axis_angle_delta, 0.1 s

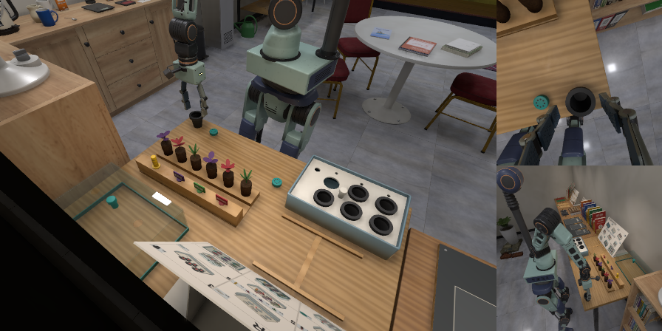R 308 -183 88, 0 1 -100, 14 -99 -1, 74. Camera 812 505 644, -53 -43 -73, -65 76 3

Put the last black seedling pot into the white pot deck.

position: 0.0 -0.3 0.1; rotation: -0.96 -0.16 -0.25 0.4
